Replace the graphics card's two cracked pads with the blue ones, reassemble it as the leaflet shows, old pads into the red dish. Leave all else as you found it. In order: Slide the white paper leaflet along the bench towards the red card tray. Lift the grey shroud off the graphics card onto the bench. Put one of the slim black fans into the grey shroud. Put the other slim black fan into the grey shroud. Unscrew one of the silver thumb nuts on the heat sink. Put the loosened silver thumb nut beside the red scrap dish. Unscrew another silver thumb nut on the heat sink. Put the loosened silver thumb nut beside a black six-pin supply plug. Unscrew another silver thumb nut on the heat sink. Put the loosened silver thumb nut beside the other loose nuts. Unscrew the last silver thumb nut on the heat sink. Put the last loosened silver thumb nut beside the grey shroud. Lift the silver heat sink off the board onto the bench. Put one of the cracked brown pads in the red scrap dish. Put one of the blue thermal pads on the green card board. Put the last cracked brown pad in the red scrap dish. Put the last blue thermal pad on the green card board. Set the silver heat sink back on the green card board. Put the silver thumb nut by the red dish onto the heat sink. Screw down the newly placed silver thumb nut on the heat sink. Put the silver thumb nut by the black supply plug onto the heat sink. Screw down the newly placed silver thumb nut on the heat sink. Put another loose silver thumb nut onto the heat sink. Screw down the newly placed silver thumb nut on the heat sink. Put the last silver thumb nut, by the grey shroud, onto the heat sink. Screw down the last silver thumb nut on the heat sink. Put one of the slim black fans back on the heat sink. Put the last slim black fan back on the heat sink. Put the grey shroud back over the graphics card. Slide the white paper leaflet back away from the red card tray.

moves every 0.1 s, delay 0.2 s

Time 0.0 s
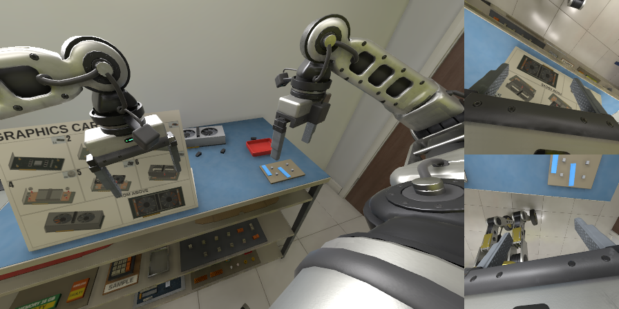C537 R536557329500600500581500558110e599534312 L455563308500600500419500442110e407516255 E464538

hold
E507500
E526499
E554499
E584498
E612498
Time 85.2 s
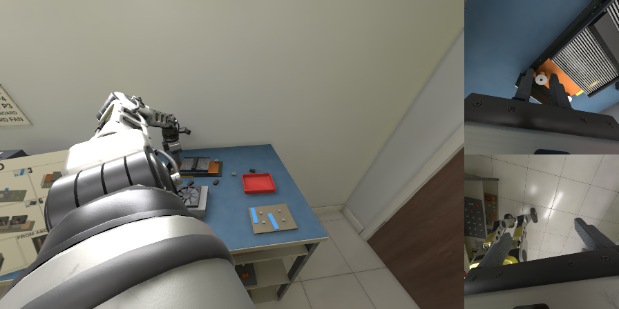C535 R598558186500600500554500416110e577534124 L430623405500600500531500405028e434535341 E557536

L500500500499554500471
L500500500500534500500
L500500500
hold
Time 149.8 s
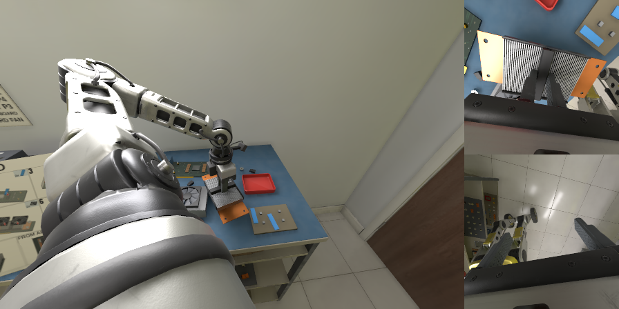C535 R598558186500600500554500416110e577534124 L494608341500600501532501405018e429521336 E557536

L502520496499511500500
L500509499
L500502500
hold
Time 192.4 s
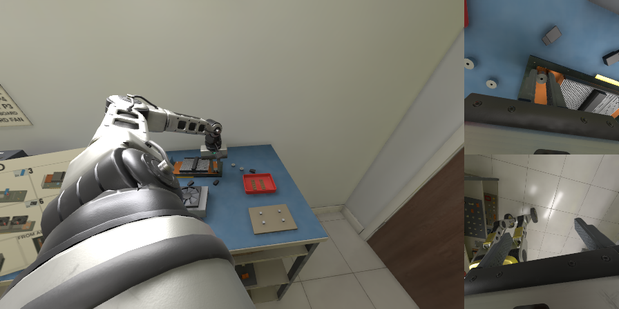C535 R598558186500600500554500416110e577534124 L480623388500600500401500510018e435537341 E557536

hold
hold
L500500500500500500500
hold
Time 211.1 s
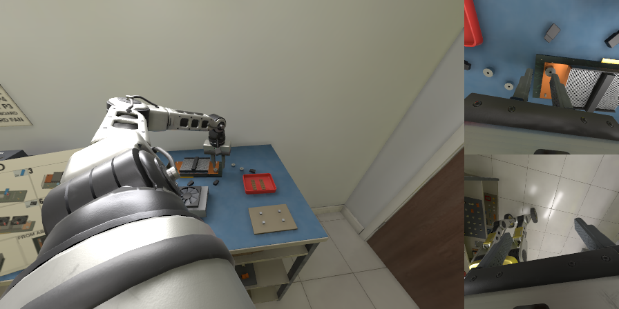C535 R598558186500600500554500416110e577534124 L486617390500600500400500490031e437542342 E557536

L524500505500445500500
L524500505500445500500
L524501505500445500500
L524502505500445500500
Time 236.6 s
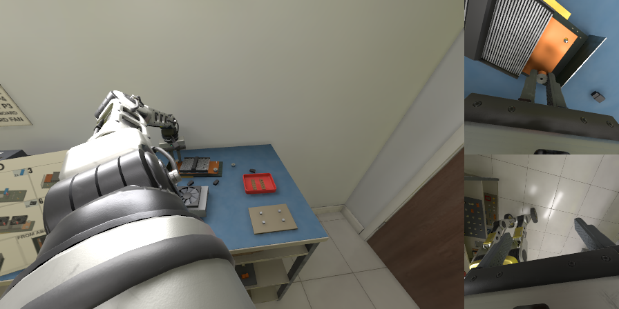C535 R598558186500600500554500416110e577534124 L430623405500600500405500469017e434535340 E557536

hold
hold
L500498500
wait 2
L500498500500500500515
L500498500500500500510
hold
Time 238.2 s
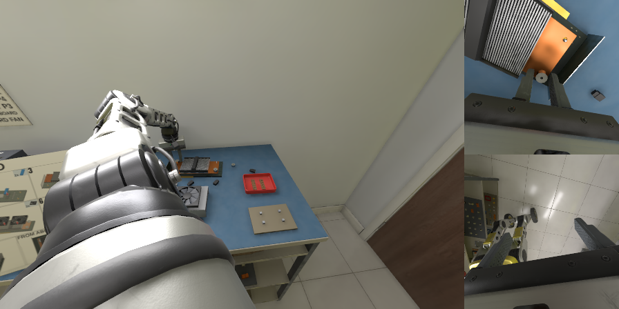C535 R598558186500600500554500416110e577534124 L430622405500600500405500469027e434535341 E557536

hold
hold
hold
L500500500500476500500
L500500500500451500500
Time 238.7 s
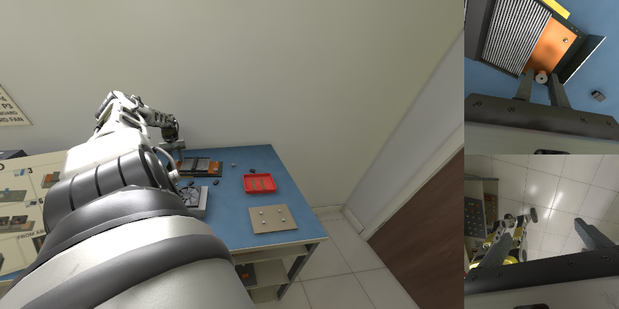C535 R598558186500600500554500416110e577534124 L430623405500600500405500469027e434535341 E557536

L500500500500442500500
L500500500500441500500
L500500500500442500500
L500500500500446500472
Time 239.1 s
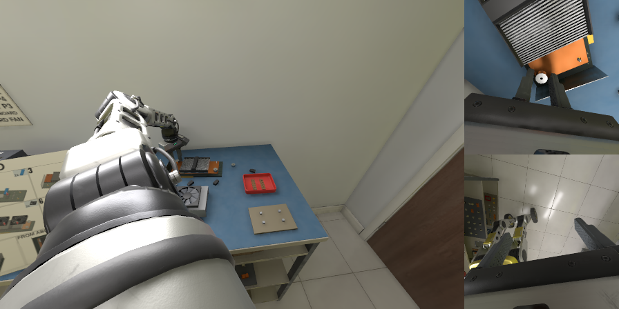C535 R598558186500600500554500416110e577534124 L430623405500600500447500415027e434535341 E557536

L500500500500466500500
hold
L500500500500498500500
L500500500500504500500
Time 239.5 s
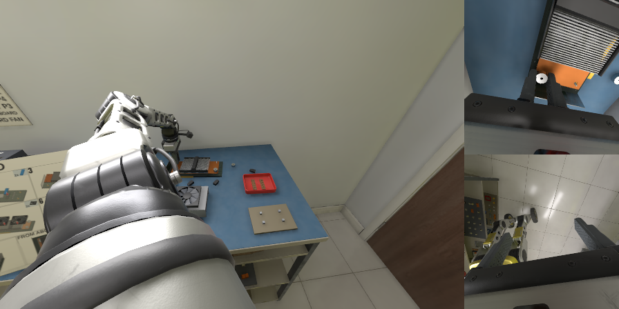C535 R598558186500600500554500416110e577534124 L430623405500600500508500400019e434535341 E557536

L500500500500524500500
L500500500500547500500
L501500500500558500500
L500500500500559500500
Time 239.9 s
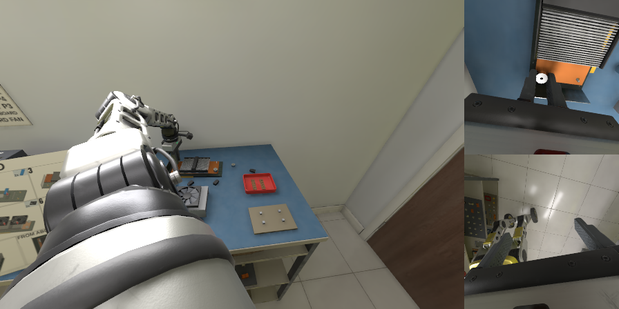C535 R598558186500600500554500416110e577534124 L430623405500600500483500402018e434535341 E557536

L500500500500559500500
L500500500500555500500
L500500500500535500500
L500500500500514500500
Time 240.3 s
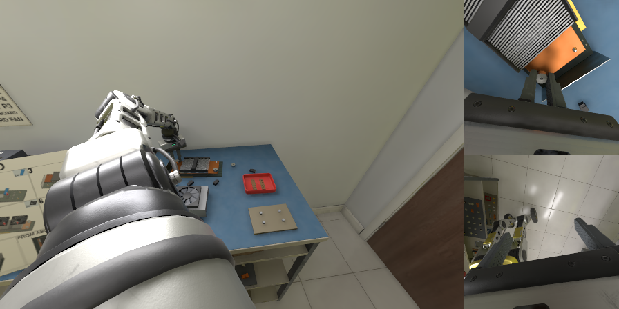C535 R598558186500600500554500416110e577534124 L430623405500600500413500450018e434535341 E557536

hold
hold
L500500500500501500515
L500500500500501500510
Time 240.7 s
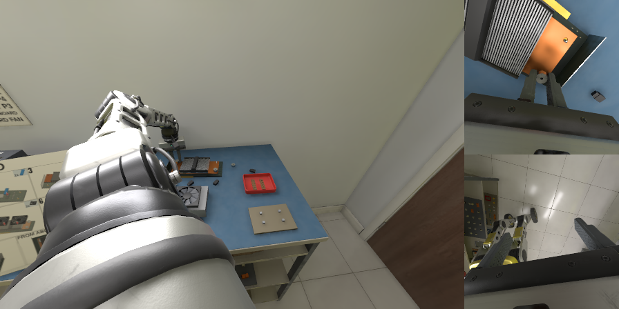C535 R598558186500600500554500416110e577534124 L430623405500600500405500469018e434535341 E557536

hold
hold
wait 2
L500493500
L500487500
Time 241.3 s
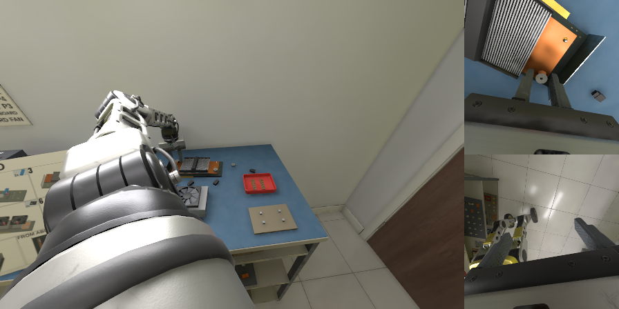C535 R598558186500600500554500416110e577534124 L430623405500600500405500470028e434535341 E557536

L500486500
L501487500499499500504
L507485500499494500500e497492497
L516484499500489500500e496488496
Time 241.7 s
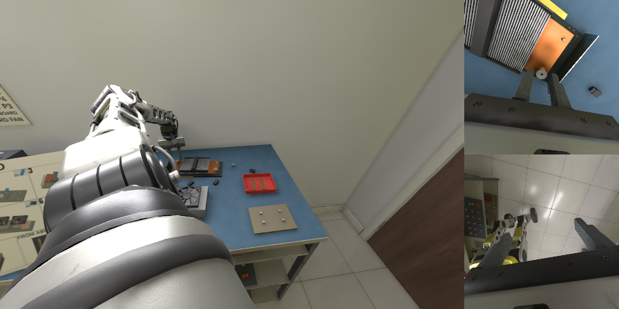C535 R598558186500600500554500416110e577534124 L430618405500600500405500469028e433531340 E557536

L534488498500490500500e498492498
L551495498500492500500
L559500498500490500500
L561503498500485500500
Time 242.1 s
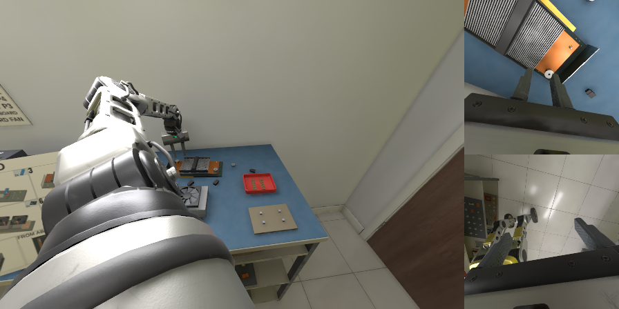C535 R598558186500600500554500416110e577534124 L441612404500600500410500457032e432528340 E557536

L560505498500472500500
L558505498500459500500
L552504498500452499500
L545503498500448500500
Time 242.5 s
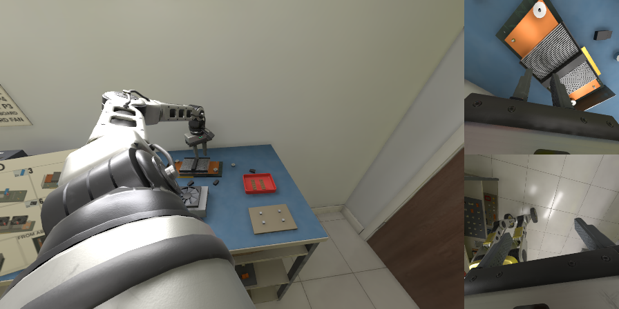C535 R598558186500600500554500416110e577534124 L465613404500600500423500436032e435537342 E557536

L539503499500446500500
L537504499500445500500
L535507498500445500500
L532509498500447500500
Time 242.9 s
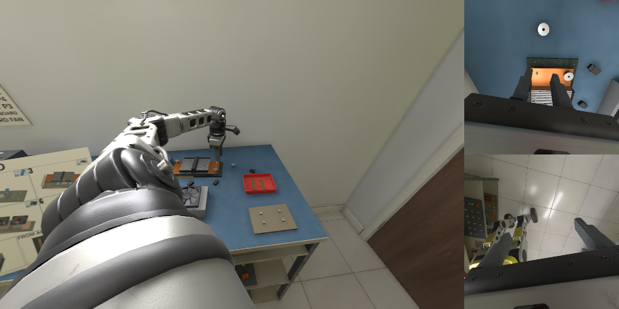C535 R598558186500600500554500416110e577534124 L487615403500600499501499400032e448552345 E557536

L525512499501456500500
L515513500500468500500
L507509500500483500500
L502503500500494500500
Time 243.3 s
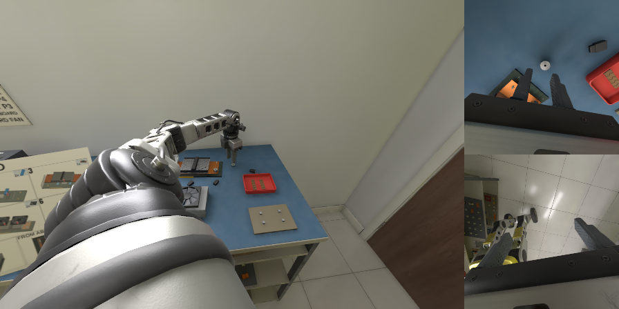C535 R598558186500600500554500416110e577534124 L500619402500600500567500426032e456558345 E557536

hold
hold
hold
Le498491503
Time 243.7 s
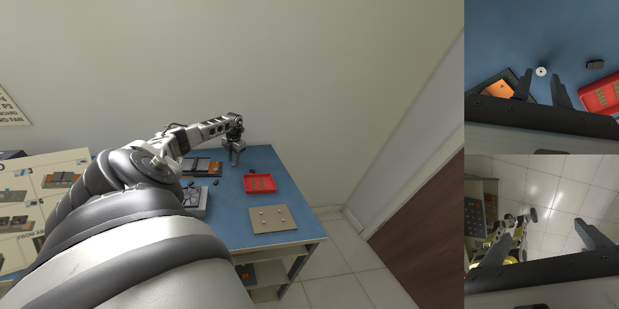C535 R598558186500600500554500416110e577534124 L501621402500600499574499433032e457559345 E557536

Le497487504
Le498488503
Le500490503
Le500488503
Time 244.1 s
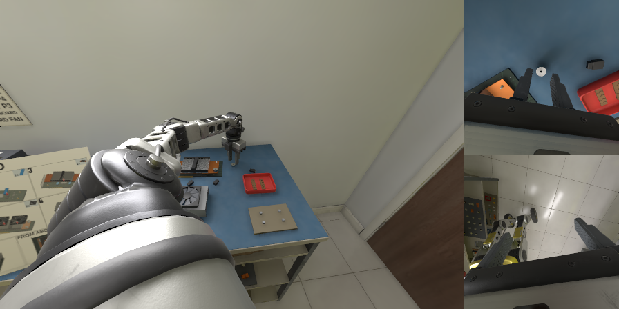C535 R598558186500600500554500416110e577534124 L501620402500600499574499433032e457555346 E557536

Le500488503
hold
Le500490502
hold
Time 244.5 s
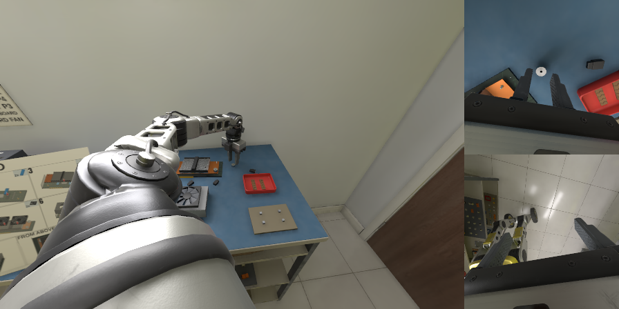C535 R598558186500600500554500416110e577534124 L501621402500600499574499433032e456550348 E557536

Le501491502
Le502488502
hold
Le502491501
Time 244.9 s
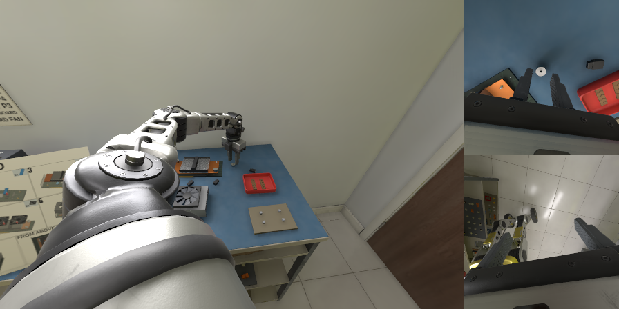C535 R598558186500600500554500416110e577534124 L501620402500600499574499433032e457546348 E557536

Le504489502
hold
hold
L500500500
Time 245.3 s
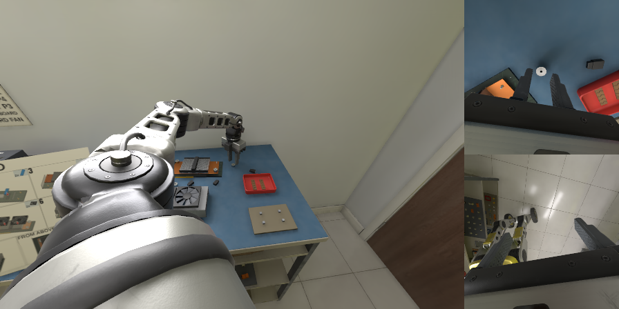C535 R598558186500600500554500416110e577534124 L501621402500600499574499433032e458543349 E557536

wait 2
L500509500501500500500
L499518501
L499516501
L500509500
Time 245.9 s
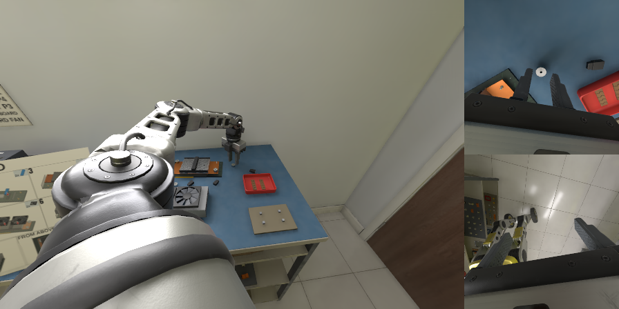C535 R598558186500600500554500416110e577534124 L501622402500600500574500433032e458543349 E557536

hold
L500501500
L500501500500500501468
hold
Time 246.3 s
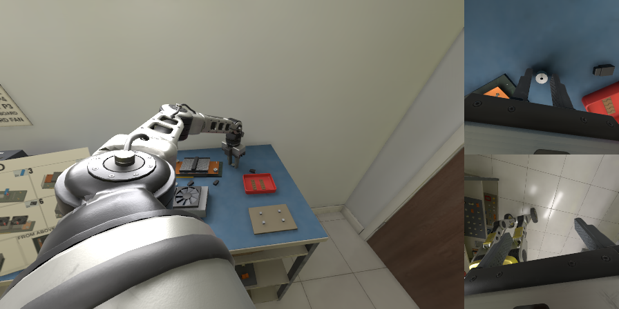C535 R598558186500600500554500416110e577534124 L501627402500600500574500433032e460545349 E557536

hold
hold
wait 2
L500494500500487500500
L498489500500472500500
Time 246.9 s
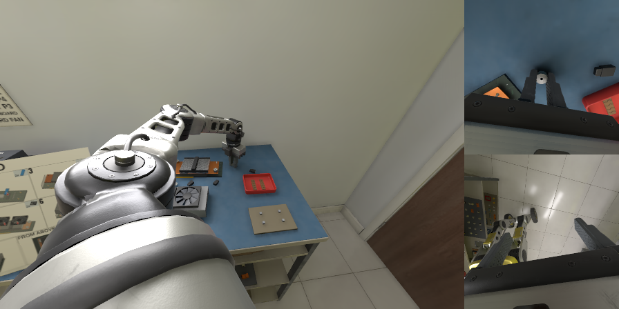C535 R598558186500600500554500416110e577534124 L501627402499600500574501433017e460545349 E557536

L494489501500461499500
L490492502500453499500
L488495501500449500500
L487496502500448500500e492493499
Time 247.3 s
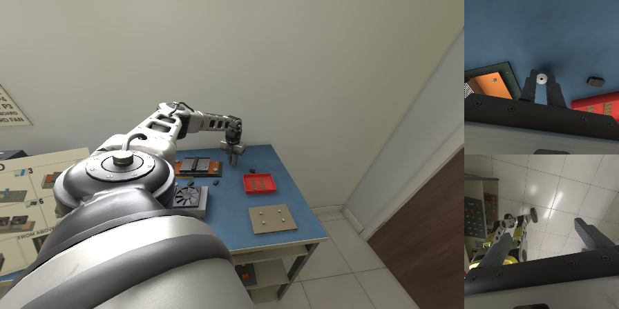C535 R598558186500600500554500416110e577534124 L499623403500600500596500473017e457543349 E557536

L486496502500448500500
L486496502500448500500
L486497501500448500500
L485497501499447500500
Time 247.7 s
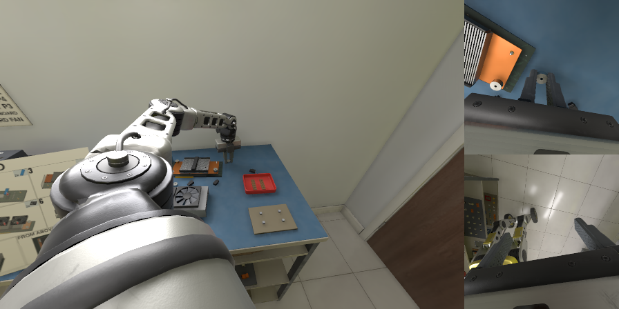C535 R598558186500600500554500416110e577534124 L493621403500600500586500550017e453541348 E557536

L485497502499447500500
L485497502500448500500
L485496502500448500500
L486497502500449500500
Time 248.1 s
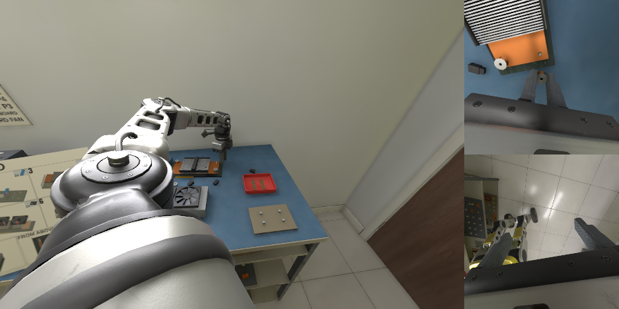C535 R598558186500600500554500416110e577534124 L487620404500600500523500597017e449540347 E557536

L488499502500454500500
L490500502500462500500
L494500501500478500500
hold
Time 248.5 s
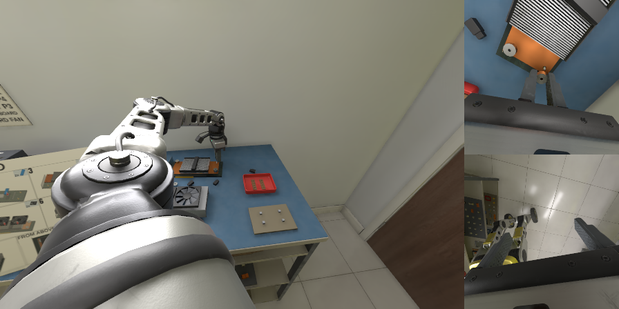C535 R598558186500600500554500416110e577534124 L482619405500600500459500591017e447540346 E557536

hold
L500504500500494500500
L500508500500490500500
L500509500500493500500
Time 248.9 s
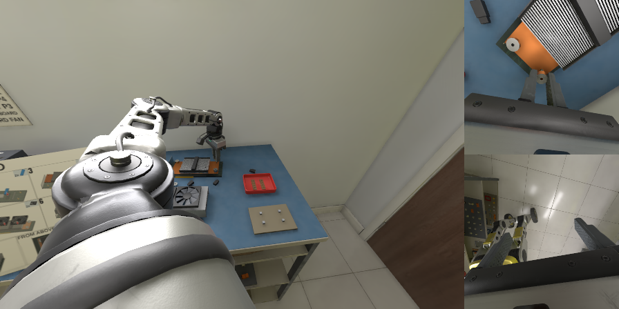C535 R598558186500600500554500416110e577534124 L480619405500600500442500581017e446540346 E557536

L500507499500501500500
L500504499500524500500
L500501500500546500500
L500501500500555500500
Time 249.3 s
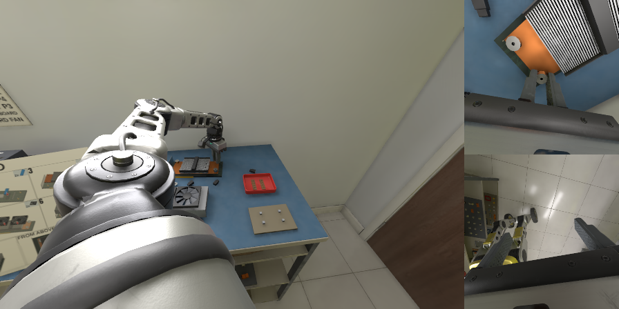C535 R598558186500600500554500416110e577534124 L480623405500600500439500579017e447541346 E557536

L500501500500557500500
L500501500500557500500e502498502
L500501500500557500500
L500501500500557500500
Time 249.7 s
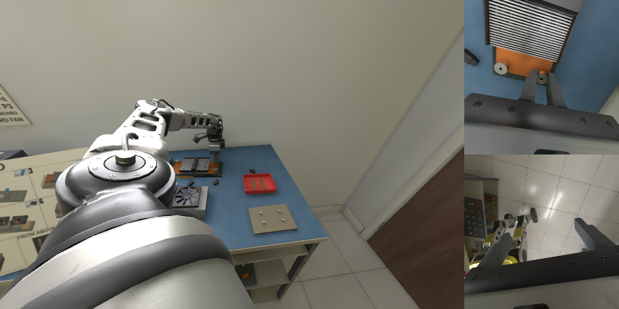C535 R598558186500600500554500416110e577534124 L480623405500600500507500600017e447541347 E557536

L500501500500557500500
L500501500500557500500
L500501500500557500500
L500501500500558500500
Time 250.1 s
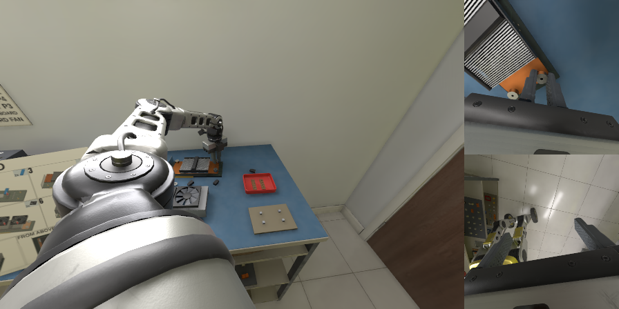C535 R598558186500600500554500416110e577534124 L480623405500600500581500558017e447540347 E557536

L500501500500558500500
L500501500500557500500
L500501500500557500500
L500501500500557500500
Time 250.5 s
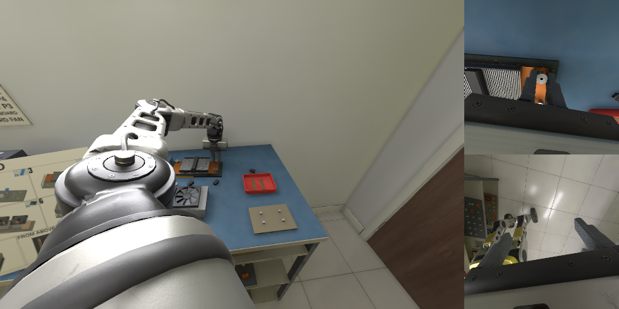C535 R598558186500600500554500416110e577534124 L480623405500600500593500464017e447541347 E557536

L500501500500557500500
L500501500500557500500e501497501
L500501500500557500500
L500501500500557500500
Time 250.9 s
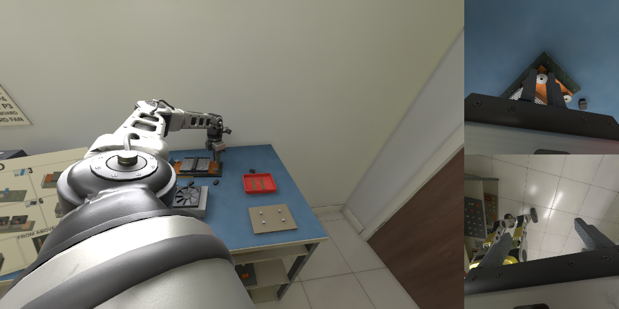C535 R598558186500600500554500416110e577534124 L480623405500600500532500405017e447541347 E557536

L500501500500557500500
L500500500500557500500
L500500500500557500500
L500500500500557500500
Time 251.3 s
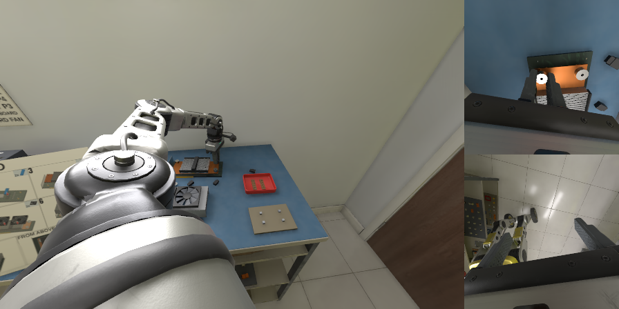C535 R598558186500600500554500416110e577534124 L480623405500600500448500414017e447541346 E557536

L500500500500557500500
L500500500500557500500
L500500500500553500500
L500500500500533500500
